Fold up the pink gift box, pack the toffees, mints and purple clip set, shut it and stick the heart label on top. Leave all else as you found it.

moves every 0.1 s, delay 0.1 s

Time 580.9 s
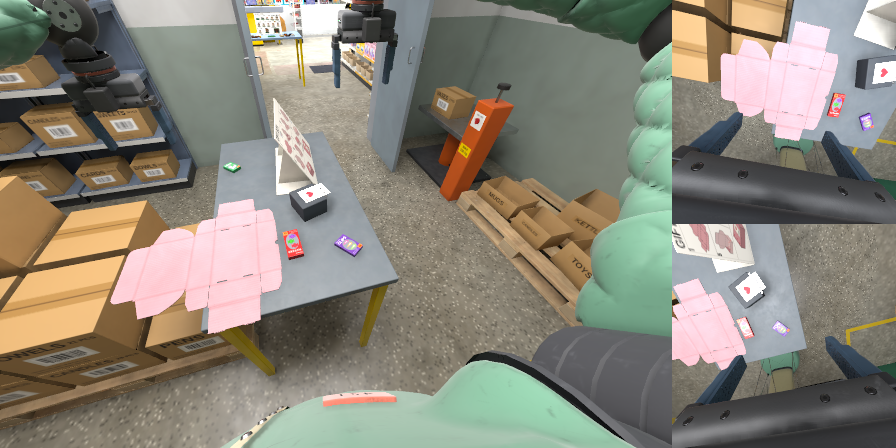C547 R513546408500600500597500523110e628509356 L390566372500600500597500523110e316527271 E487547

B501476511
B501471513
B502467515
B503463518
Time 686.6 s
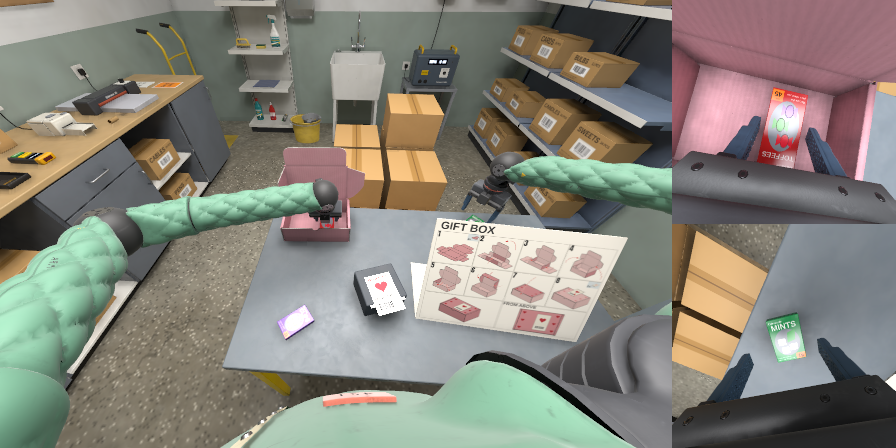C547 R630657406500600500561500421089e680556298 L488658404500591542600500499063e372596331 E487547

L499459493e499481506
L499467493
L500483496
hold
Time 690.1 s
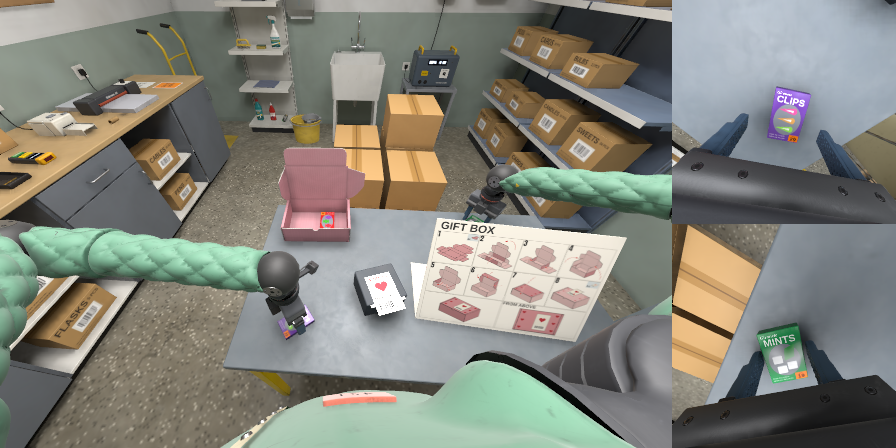C547 R632668406500600500562500422058e680557301 L468657312500600500554500416095e343586313 E487547

R499498499500500500497
hold
hold
R499498498500500500497
hold
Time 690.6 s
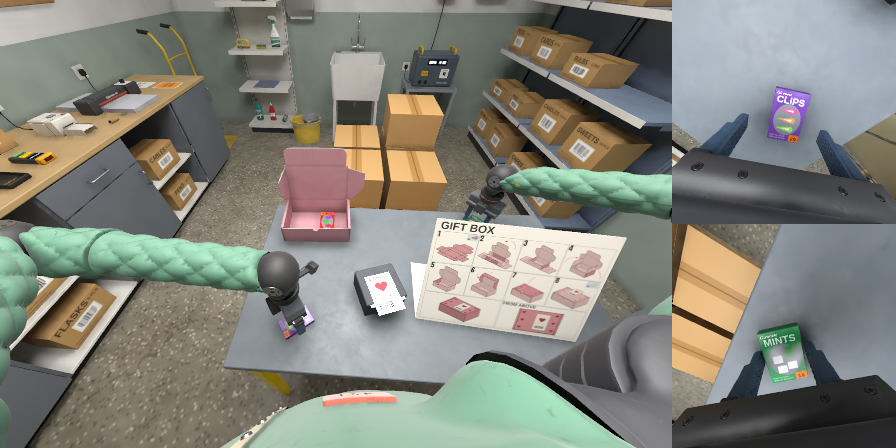C547 R632668406500600500562500422055e679557301 L468657312500600500554500416095e343586313 E487547

R500498499501500500497
hold
R499498499500500500497
hold
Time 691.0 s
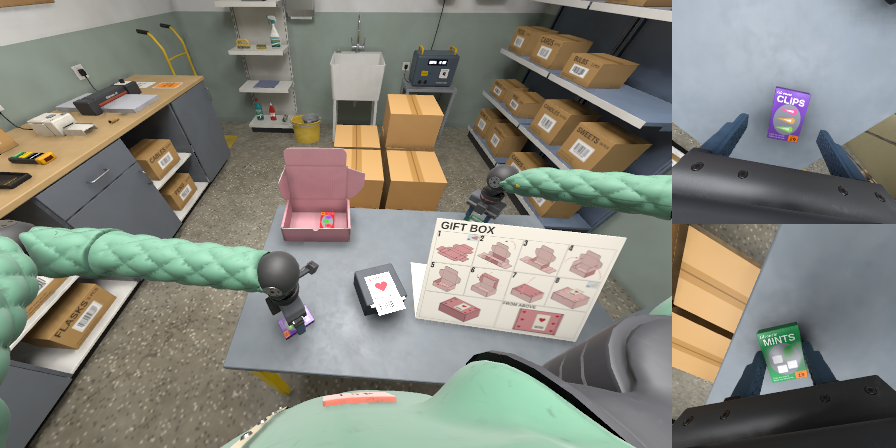C547 R632668406500600501562501422050e680557301 L468657312500600500554500416095e343586313 E487547

R499498499500500500497
hold
R500498499500500499497
R500488499
R499471499500500500500
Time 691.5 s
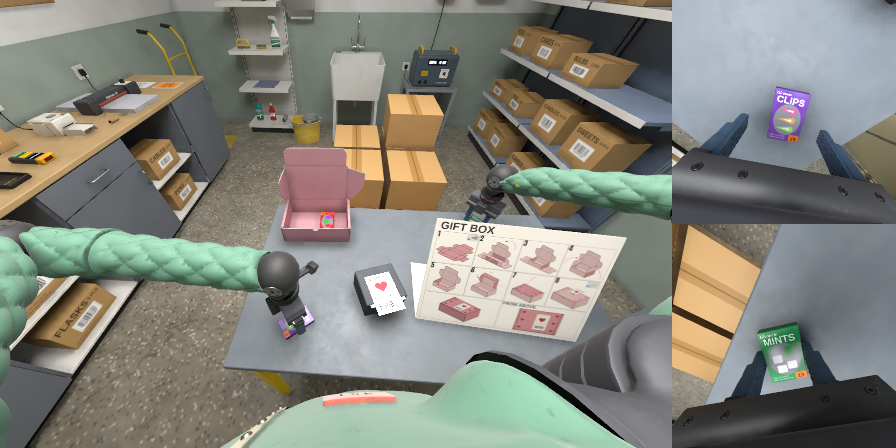C547 R632668406500600500562500422049e680557301 L468657312500600500554500416095e343586313 E487547

R497456498
R493448498500499500500
R482455499500497500500
R465470499500495500500
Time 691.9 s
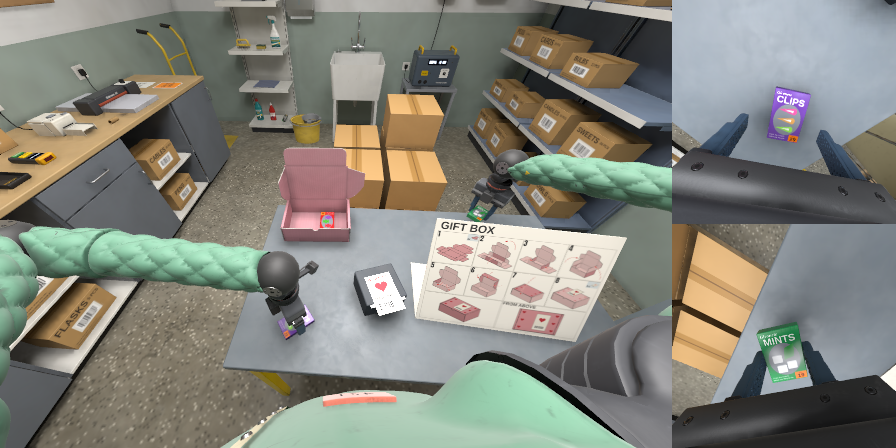C547 R631651406500600500563500422049e681556296 L468657312500600500554501416095e343586313 E487547

R452482499500493500500
R446491499500491500500e488498531
R446496499500491500500e485498534
R447497499500492500500e484499534
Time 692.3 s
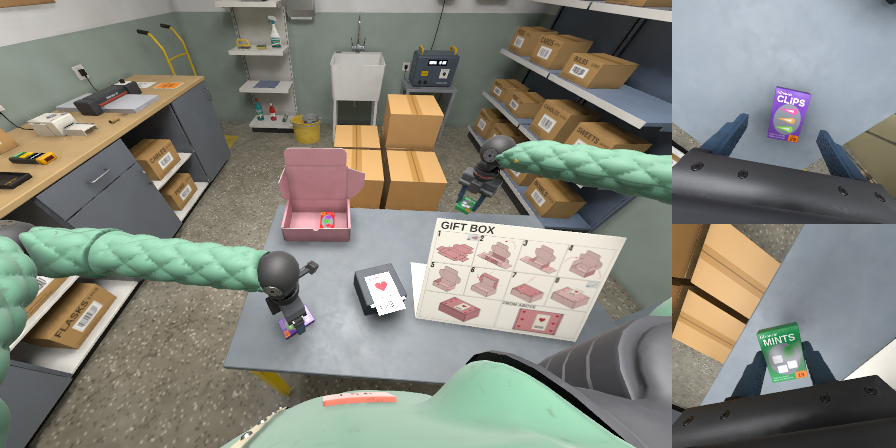C547 R612643406500600500570500429049e679555303 L468657313500600500554500416095e343586313 E487547

R447498497500492500500e482502535
R446498497500492500500e480501537
R447499498500492500500e478500538
R447498499500491500500e477499538
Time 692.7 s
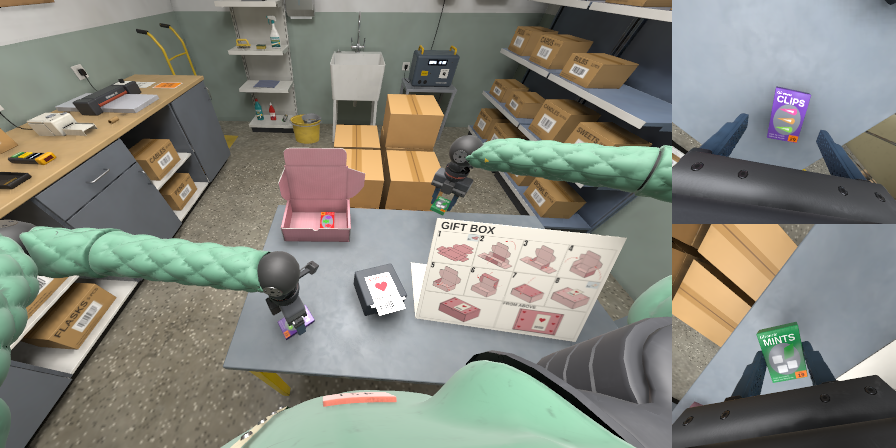C547 R589643405500600500579500438049e673554315 L468657312500600500554500416095e344586313 E487547

R445498498500491501500
R446498498500492501500
R448498498500492500500
R446498498500491500500
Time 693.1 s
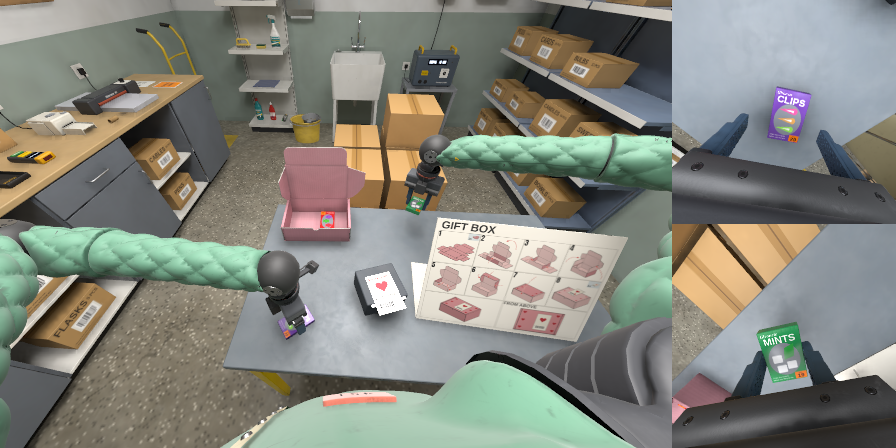C547 R567642405500600500586500449049e664554330 L468656312500600500554500416095e344586313 E487547

R446498498500492500500e464500540
R447498499500492500500e465500537
R446497499501492501500e462503536
R446498498500492501500e461503535
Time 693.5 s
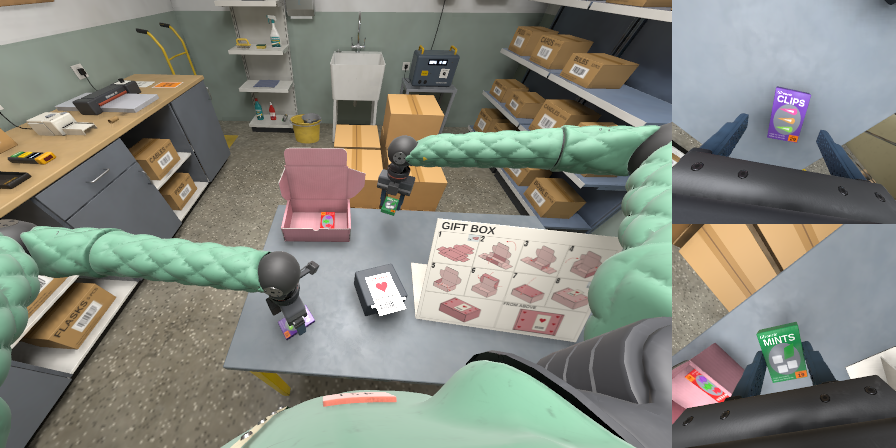C547 R544643405500600500592500460049e650554345 L468657312500600500554500416095e344586313 E487547

R446498498500491500500
R447499498500491500500
R448497499501492500500
R448498498501492500500e454504529
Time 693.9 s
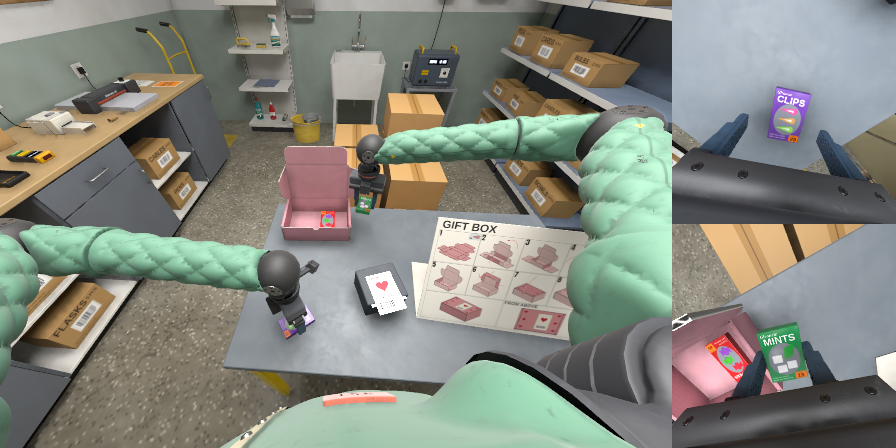C547 R520642404500600500596500472049e634554359 L469655312500600500554501416095e345586313 E487547

R446498497500492500500e452503528
R447498498500492500500e450504526
R447499498500492501500e452504523
R447498499500492501500
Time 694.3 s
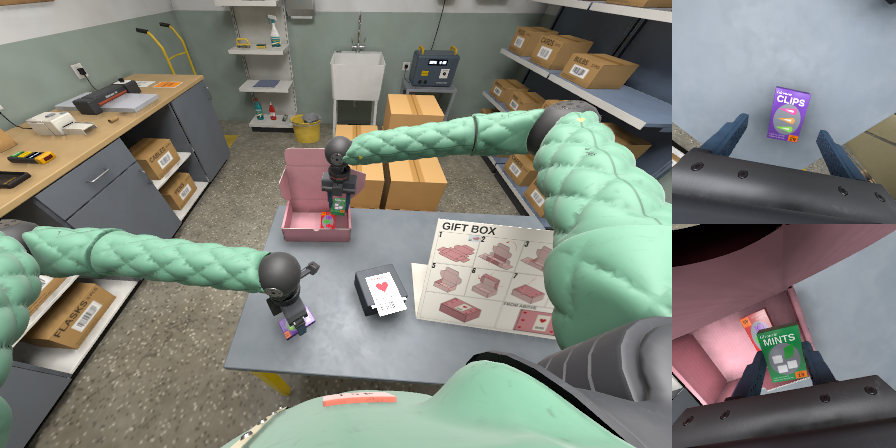C547 R497643404500600500599500484049e615556370 L469657312500600500554500416095e345587313 E487547

R450500499500492500500
R453504498501492500500
R465506498501494500500
R485502499
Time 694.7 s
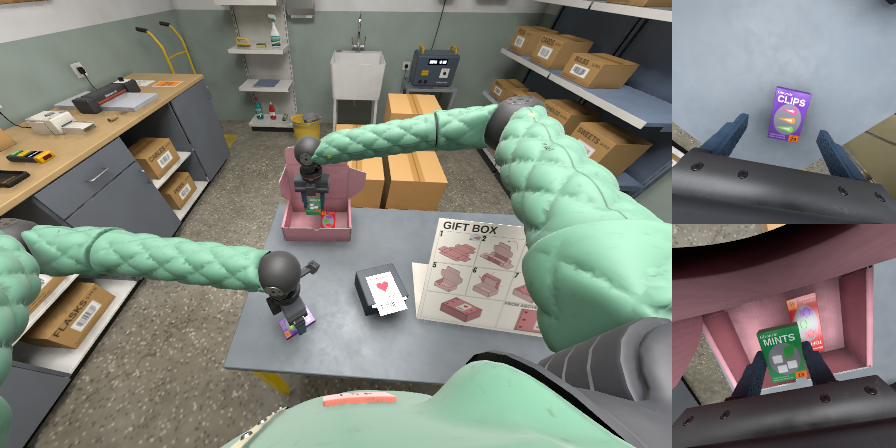C547 R475644404500600500600500497049e595557378 L469656312500600500554500416095e346586313 E487547

hold
R502499499500500501500
hold
R500508499
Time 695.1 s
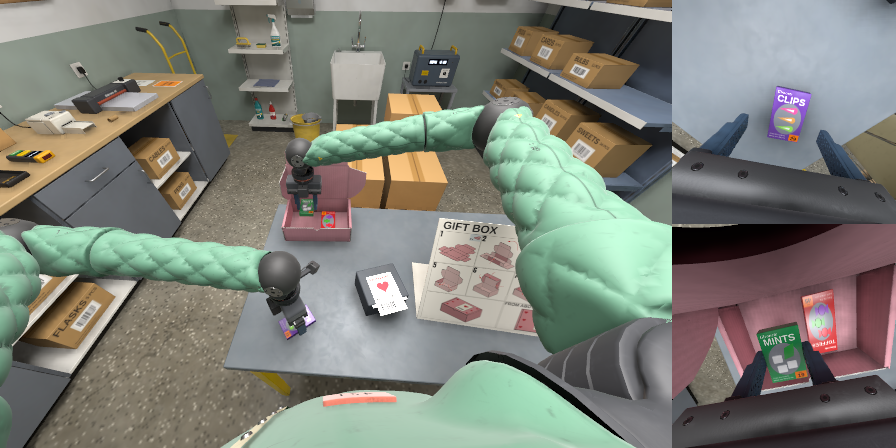C547 R472645404500600500600500499049e592557379 L469656312500600500554500416095e346586313 E487547

R499524499
R499536498
R500539499e488522501
R501533499
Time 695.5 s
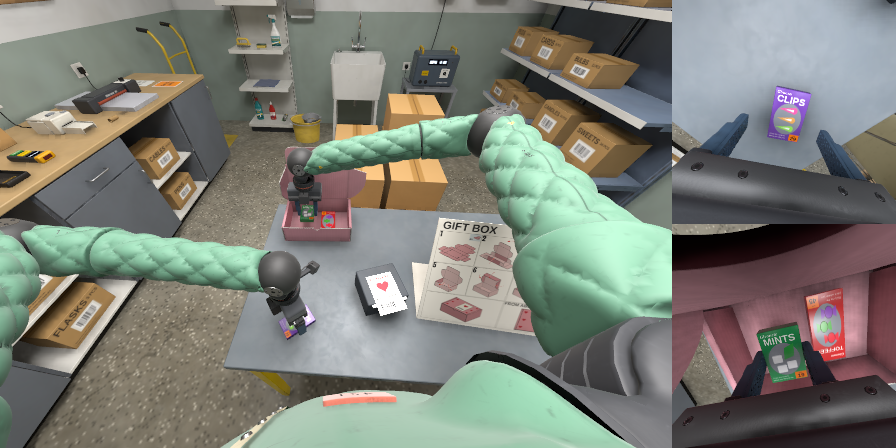C547 R471654404500600500600500499049e590563379 L469656312500600500554500416095e346586313 E487547

R501524499
R501514498
R500503499
R500500499500500500509
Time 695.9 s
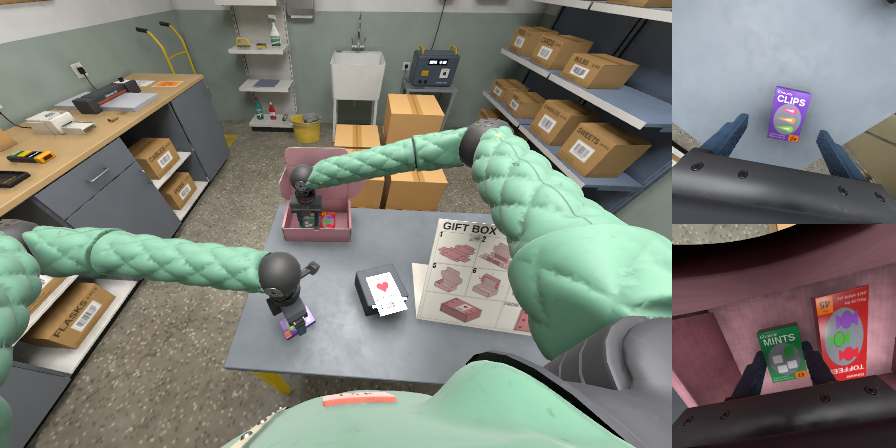C547 R471666403500600500600500499049e589569379 L469657312500600500554500416095e346587313 E487547

hold
hold
hold
hold
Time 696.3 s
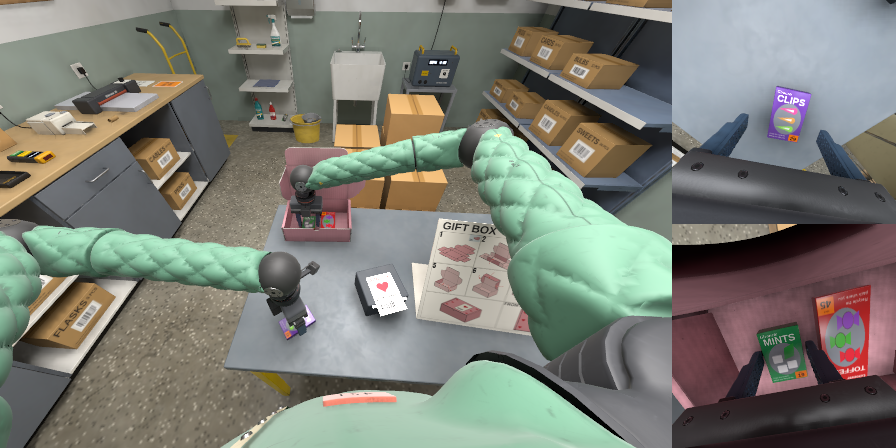C547 R471667403500600500600500499058e588569379 L469657312500600500554500416095e346587313 E487547

hold
R500492499
R500482499
R501472498
R501465496
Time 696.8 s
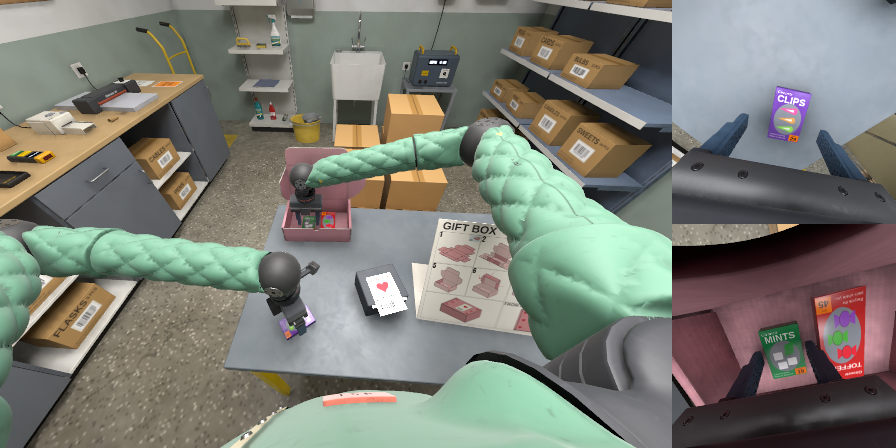C547 R471664403500600500600500499058e589568379 L469657312500600500554500416095e346587313 E487547

R500460495
R500458493
R500465494e500485501
R500484496e497493501
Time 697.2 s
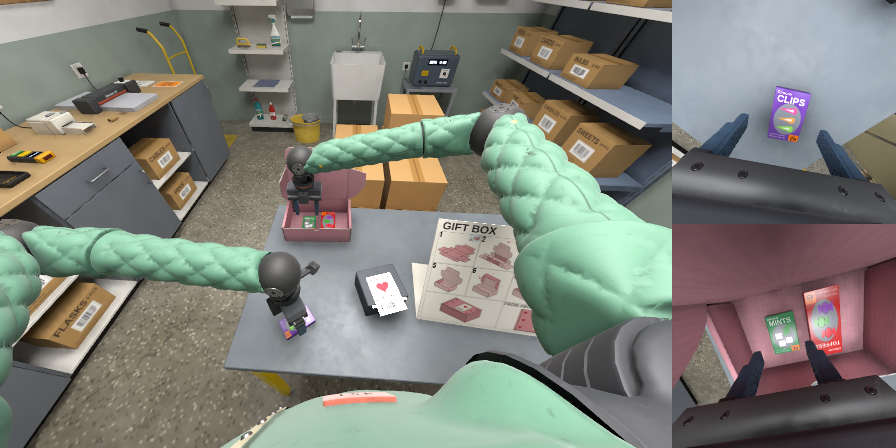C547 R471647402500600500600500499058e592560379 L469656312500600500554500416095e346587313 E487547

R500496498
hold
hold
hold
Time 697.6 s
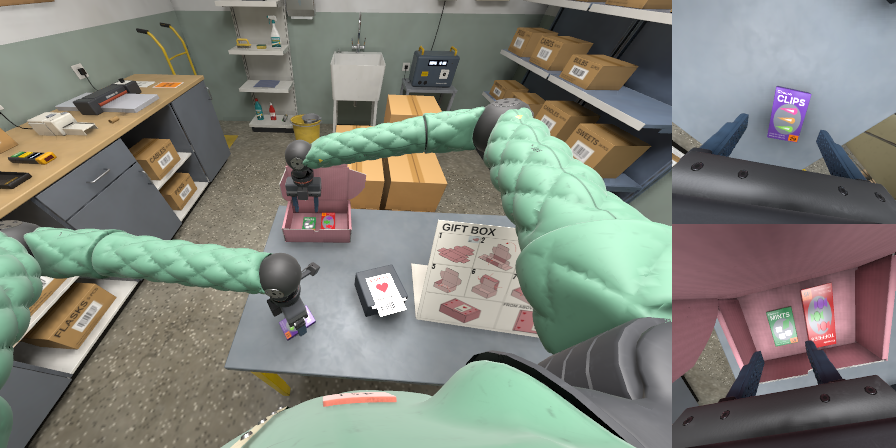C547 R471645401500600500600500499058e592558379 L469658312500600500554500416095e346587313 E487547

hold
R501499499
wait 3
R500477499 L502506499500500500488
R501455499 L503513499500499500481
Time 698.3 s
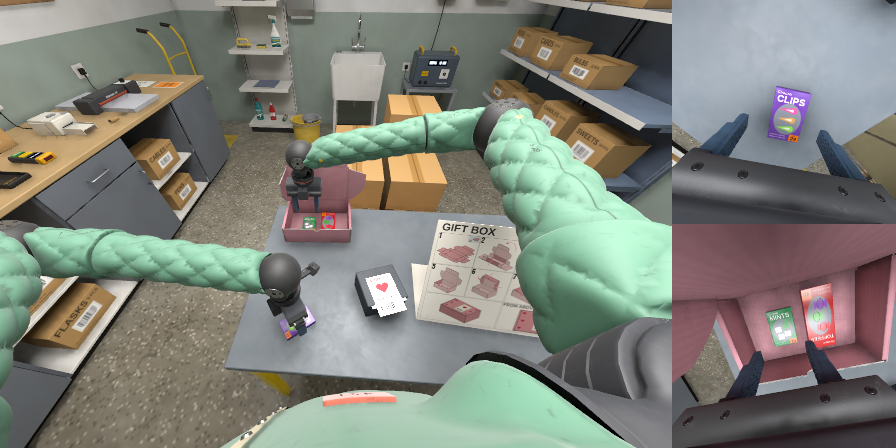C547 R472645401500600500600500499058e592558379 L469658312500600500554500416095e346587313 E487547

R506447498501500500500 L503514498
R513452496501500501495 L502512498500499500484
R526460496502500502500e526484491 L501511499
R537472494503500503490e540488485 L500510499500500500493
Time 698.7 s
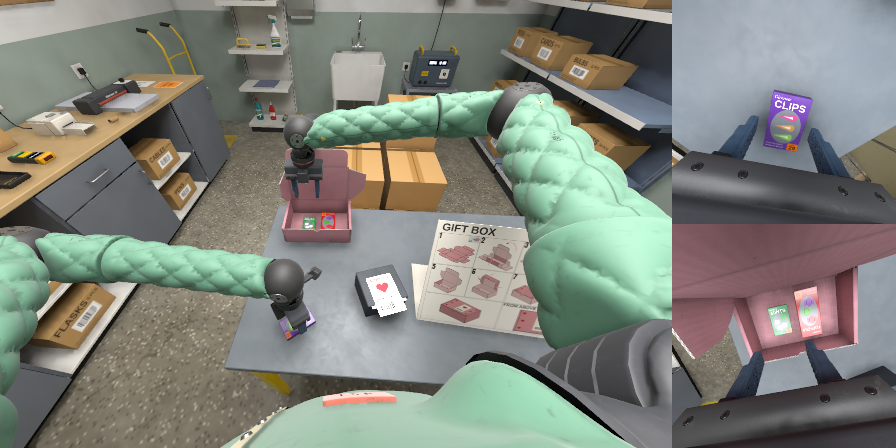C547 R474625401499600501600501499058e598549377 L470664312500600500555500416070e347591312 E487547

R545484493503500504500e546498481 L501510499
R549493493503500505495e552503476 L501510499
R548497493504500505500 L500505500
R550501492504500504495
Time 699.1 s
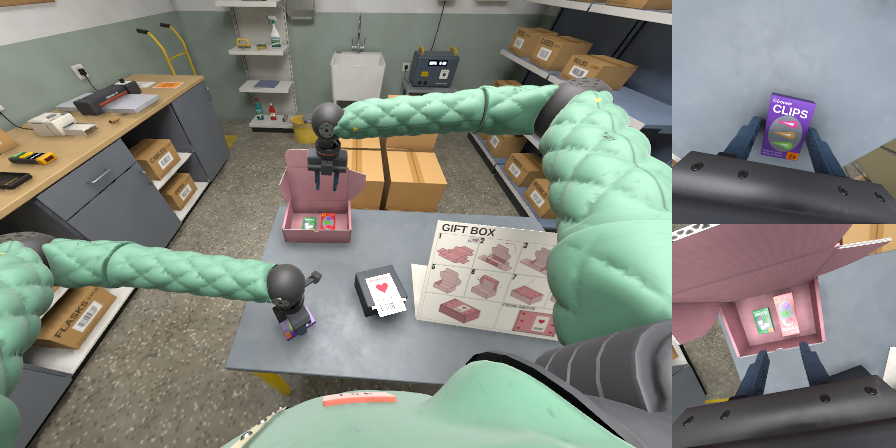C547 R492617398493600506600507499043e618545368 L470668312500600500555500416063e347594312 E487547

R548497493504500504500
R549499493504500504496
R548499492504500504500e545505463
R547500492504500504496e543505461
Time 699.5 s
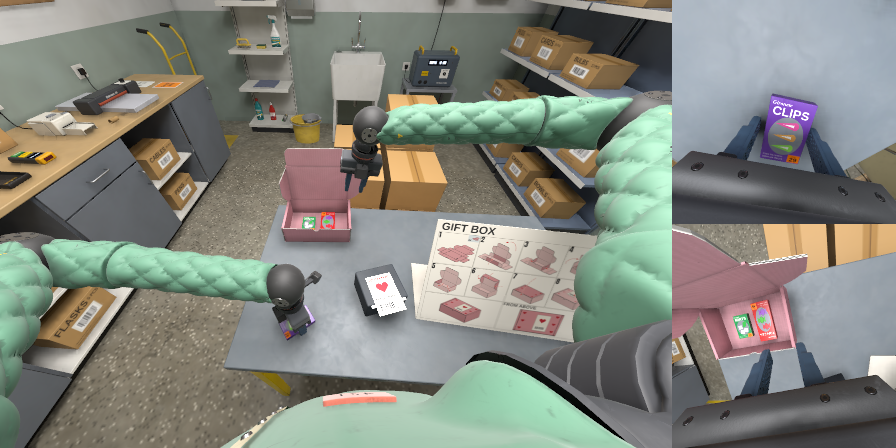C547 R514617396486598512599514500034e642548353 L470669312500600500555500416063e346594311 E487547

R545503493503500504500e539507461
R539507494503500504500
R523506496
hold
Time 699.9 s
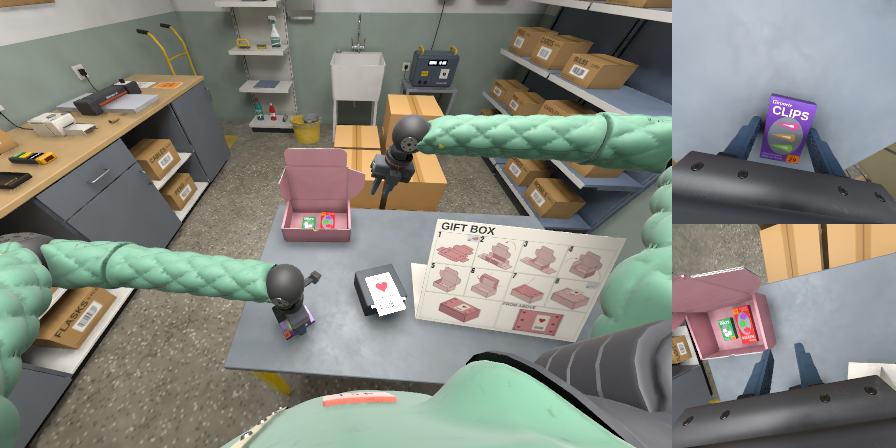C547 R533619393479596517598521501030e660550335 L469668312500600500555500416063e346594311 E487547

hold
hold
hold
hold
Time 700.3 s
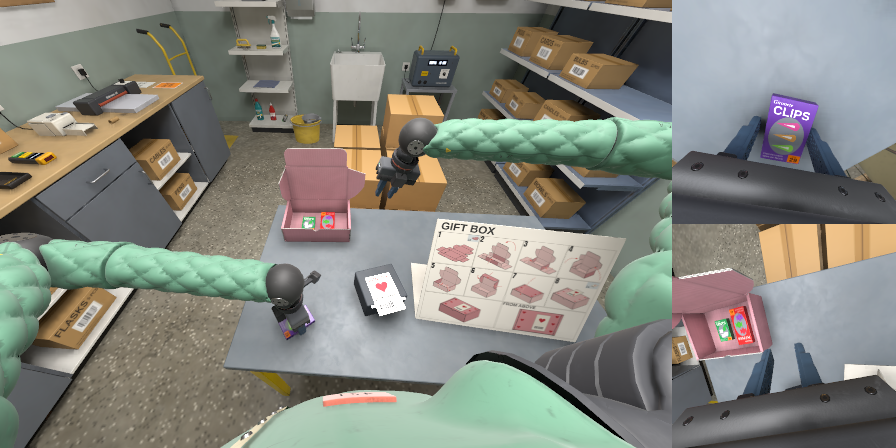C547 R535620393479596518598521501030e661550333 L469669312500600500555500417063e346594311 E487547

L502498498
hold
L500499498
hold
